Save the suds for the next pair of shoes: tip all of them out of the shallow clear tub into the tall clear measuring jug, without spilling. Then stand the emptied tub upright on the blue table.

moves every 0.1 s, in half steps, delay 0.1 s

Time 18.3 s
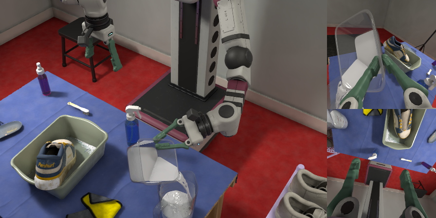C543 R453672483500600500420500560100e446631541 L491706431406522475467453582002e558684502

L509498490505490526500
L509498490503488527500
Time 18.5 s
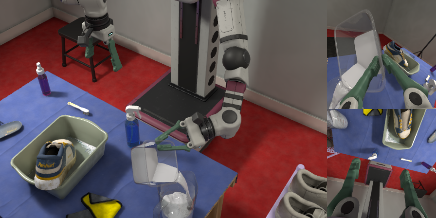C543 R453672483500600500420500560100e446631541 L492706430405513472470448580002e556684502

L511498491503488527500
L513496490502488525500
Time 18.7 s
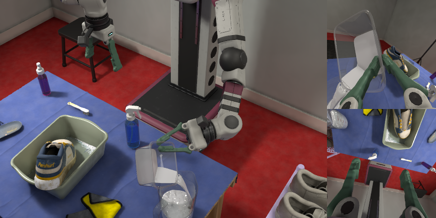C543 R453672483500600500420500560100e446631541 L493706429405503468472444578002e554685503

L514496492502486525500
L513494495501486523500
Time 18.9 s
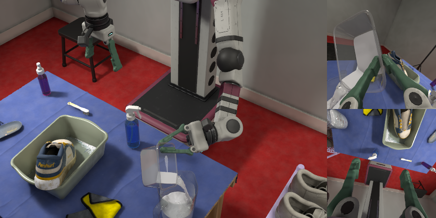C543 R453672483500600500420500560100e446631541 L495705428407494464474441576002e552686503

L514494496501486523500
L514494496500486522500
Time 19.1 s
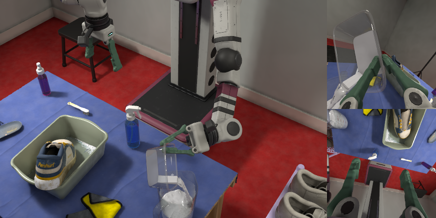C543 R453672483500600500420500560100e446631541 L496705427410486459475438574002e550687504

L512494497499488518500
L510494498500490515500
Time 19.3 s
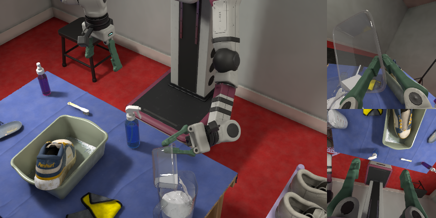C543 R453672483500600500420500560100e446631541 L498704427414479454476436573002e549688506

L506496499499492513500
L504498500499494509500
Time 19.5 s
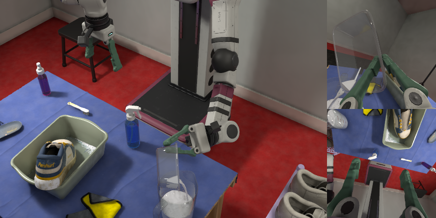C543 R453672483500600500420500560100e446631541 L499704426417475451478434572002e548689507

L502498499500498504500
hold
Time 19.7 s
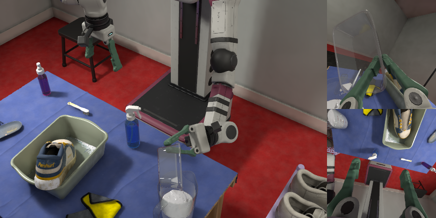C543 R453672483500600500420500560100e446631541 L499704426418472450478434572002e547689507

hold
hold
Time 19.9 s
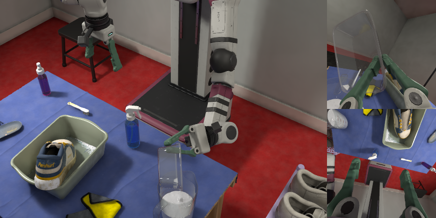C543 R453672483500600500420500560100e446631541 L499703426418472450479434572002e547689507

hold
hold
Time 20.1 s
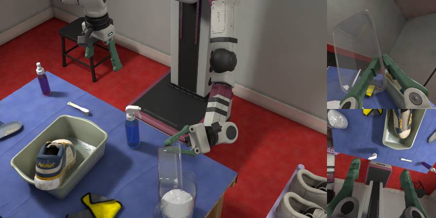C543 R453672483500600500420500560100e446631541 L499703426418472450479434572002e547689507

hold
hold
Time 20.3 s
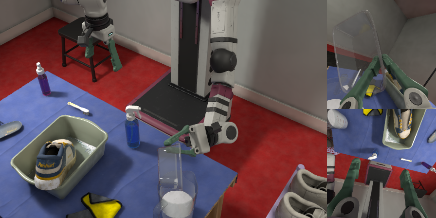C543 R453672483500600500420500560100e446631541 L499703426418472450479434572002e547689507

hold
hold
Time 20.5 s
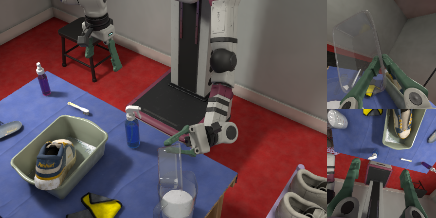C543 R453672483500600500420500560100e446631541 L499703426418472450478434572002e547689507

hold
hold
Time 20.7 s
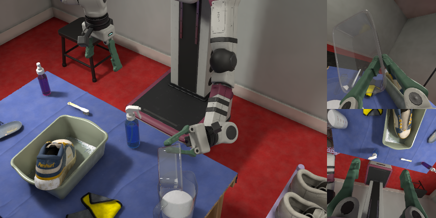C543 R453672483500600500420500560100e446631541 L499703426418472450478434572002e547689507

hold
L498500501500502496500
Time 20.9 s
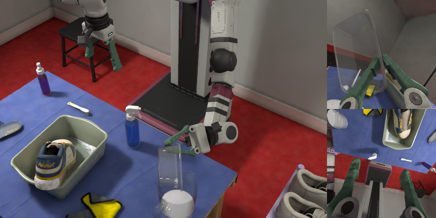C543 R453672483500600500420500560100e446631541 L499703426418472450478434572002e547689507

L494500502501506491500
L490500502500510485500
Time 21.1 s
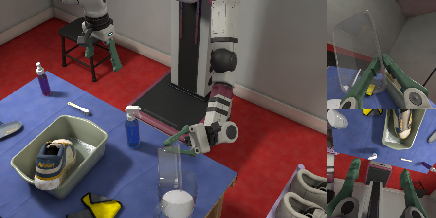C543 R453672483500600500420500560100e446631541 L499704426417474451478434572002e547689507

L486500504500514478500
L481502506498518470500
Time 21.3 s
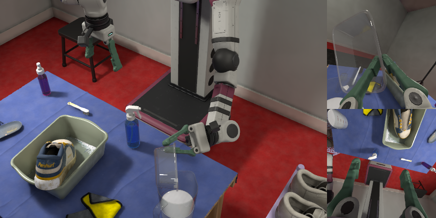C543 R453672483500600500420500560100e446631541 L498704426413480454477436573002e549689506

L478502509498522464500
L478498514497526462500
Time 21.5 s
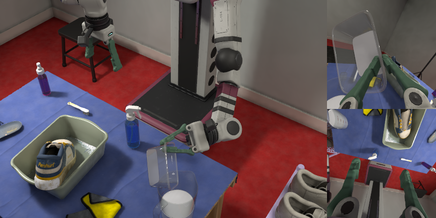C543 R453672483500600500420500560100e446631541 L495704427408490461474439575002e551688505

L479498518496526460500
L479498522494526459500
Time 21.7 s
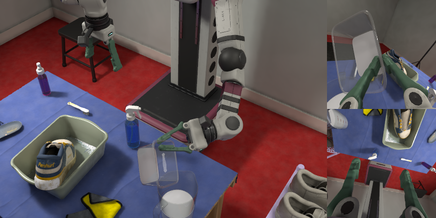C543 R453672483500600500420500560100e446631541 L493704429405504470473444579002e553685503

L480498530490528461500
L478502544488528462500
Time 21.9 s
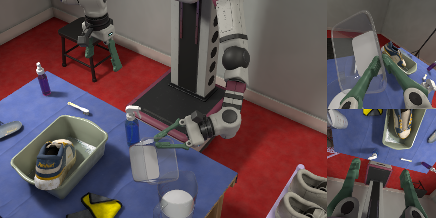C543 R453672483500600500420500560100e446631541 L490704432404518479473451583002e556683501

L475504554486530462500
L479508557485532465500
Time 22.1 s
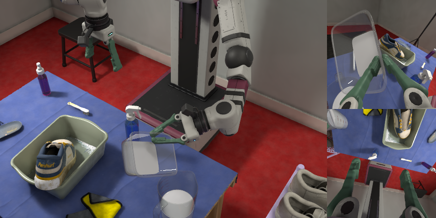C543 R453672483500600500420500560100e446631541 L488704437406531488475459588002e558682500

L482512555486532467500
L487514551484532468500
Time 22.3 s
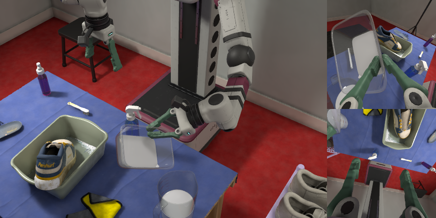C543 R453672483500600500420500560100e446631541 L485706443410543496481468593002e559681499

L490516548482534468500
L495522545481536471500
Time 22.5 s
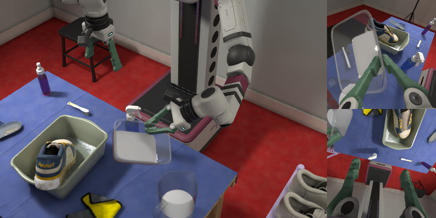C543 R453672483500600500420500560100e446631541 L484707448416554504488476596002e559681499

L500526541478536474500
L505532537477536477500
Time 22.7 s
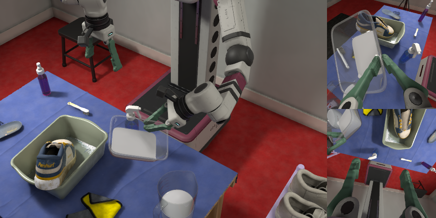C543 R453672483500600500420500560100e446631541 L484710453423563510500484599002e558680498

L508536534477536477500
L512542528475536478500
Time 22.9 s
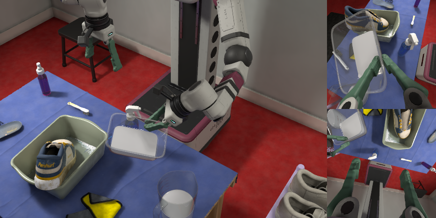C543 R453672483500600500420500560100e446631541 L485714457431571513512493599002e557680498

L513548521474536479500
L513560516472532481500
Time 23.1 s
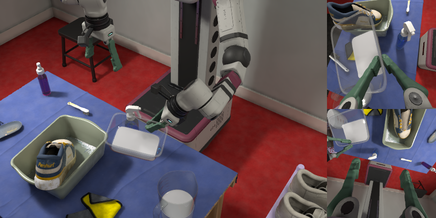C543 R453672483500600500420500560100e446631541 L486719460439578515526501597002e556681499

L509570511471530484500
L504586509476524489500
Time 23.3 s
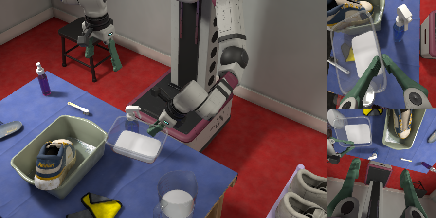C543 R453672483500600500420500560100e446631541 L487727461446583513538510592002e554683500

L499602509483516492500
L498606505493508494500
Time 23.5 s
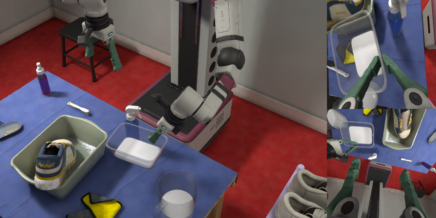C543 R453672483500600500420500560100e446631541 L487737462450586511546515587002e552685502

L497602503
L498586501
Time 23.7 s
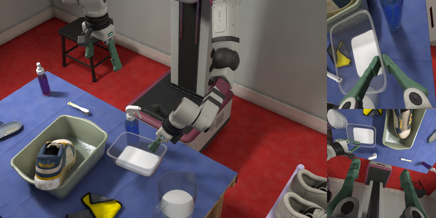C543 R453672483500600500420500560100e446631541 L487749463452587511549515586002e548687504

L500568500
L500546500
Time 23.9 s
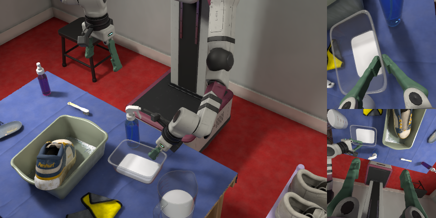C543 R453672483500600500420500560100e446631541 L487758463452587511549515586002e544687503

L500528500
L501512497
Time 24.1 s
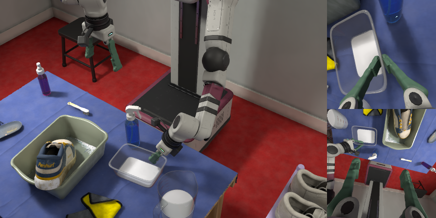C543 R453672483500600500420500560100e446631541 L487763463452587511548516586002e540685502

L499504498500500500500
hold
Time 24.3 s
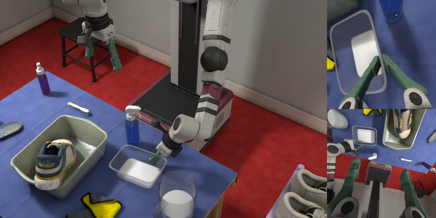C543 R453672483500600500420500560100e446631541 L487763463452587511548516586002e538684502

L500500500
hold
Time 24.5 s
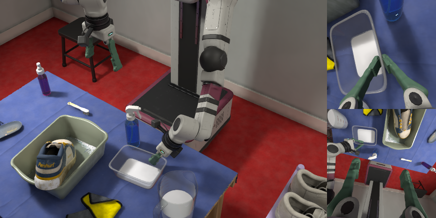C543 R453672483500600500420500560100e446631541 L487763463452587511548516586002e538684501

hold
L500500500500500500534
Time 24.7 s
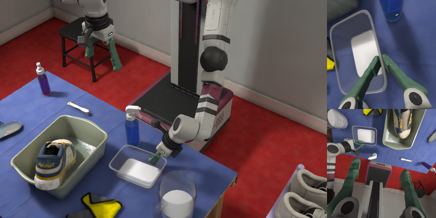C543 R453672483500600500420500560100e446631541 L487763463452587511548516586002e538684501

hold
hold
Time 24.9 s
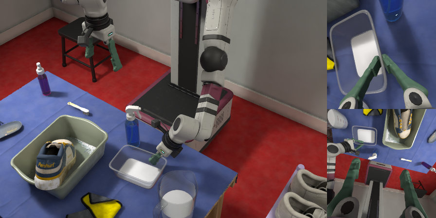C543 R453672483500600500420500560100e446631541 L487763463452587511548516586002e538684501

L500500500
hold
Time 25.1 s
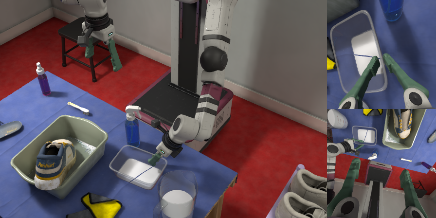C543 R453672483500600500420500560100e446631541 L487764463452587511548516586015e538684501

hold
hold
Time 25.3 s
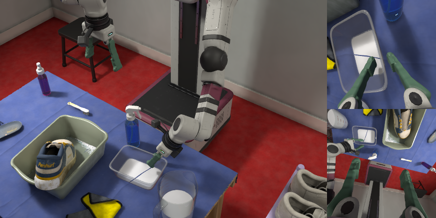C543 R453672483500600500420500560100e446631541 L487764463452587511548516586033e538684501

hold
L500498500
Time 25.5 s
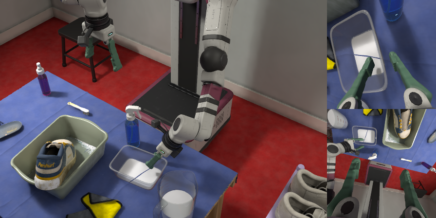C543 R453672483500600500420500560100e446631541 L487764463452587511548516586040e538684501

L502488499
L506474498
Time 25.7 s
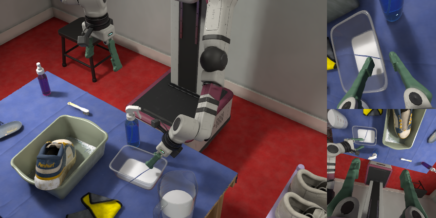C543 R453672483500600500420500560100e446631541 L487763463452587511548516586040e538684501

L512454497
L516436497500500500510
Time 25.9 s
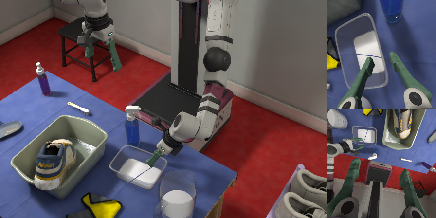C543 R453672483500600500420500560100e446631541 L488759463452587511548516586040e541685503

L518418497
L520406496500500500520
